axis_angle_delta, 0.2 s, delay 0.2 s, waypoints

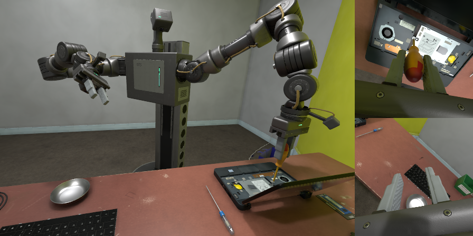R 521 132 275, 33 83 -46, 82 0 57, 36. L 274 667 136, 0 0 -100, 83 -56 0, 27. Camera 835 606 389, -82 -48 -32, -52 85 5

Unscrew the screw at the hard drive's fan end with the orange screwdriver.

right position: 0.1 0.1 -0.1; rotation: 0.95 0.23 0.22 0.4
left position: 0.0 -0.1 -0.4; rotation: 0.00 0.00 1.00 54.0; gripper: 0.0
